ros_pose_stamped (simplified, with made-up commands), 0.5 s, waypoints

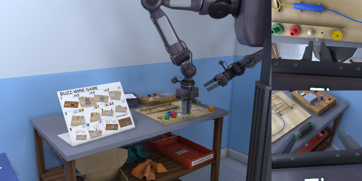R 447 186 88, 1 84 -54, 100 -1 0, 110. L 70 349 45, 0 0 -100, 62 -78 0, 18. Base. Camera -1231 496 459, 97 8 -23, 8 -100 0
right_pose: {position: {x: 0.4472, y: 0.1862, z: 0.0877}, orientation: {x: -0.625, y: -0.618, z: -0.338, w: 0.336}}
right_gripper: {position: 0.1100}
left_pose: {position: {x: 0.0697, y: 0.3491, z: 0.0454}, orientation: {x: -0.945, y: -0.328, z: -0.001, w: 0.000}}
left_gripper: {position: 0.0182}
base: {forward: 0.0000, left: 0.0000, turn_left: 0.000}

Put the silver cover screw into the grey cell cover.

right_pose: {position: {x: 0.4470, y: 0.1861, z: 0.0878}, orientation: {x: -0.625, y: -0.618, z: -0.338, w: 0.336}}
left_pose: {position: {x: 0.0716, y: 0.3500, z: 0.0427}, orientation: {x: -0.945, y: -0.328, z: -0.001, w: 0.000}}
base: {forward: -0.0001, left: 0.0001, turn_left: 0.000}
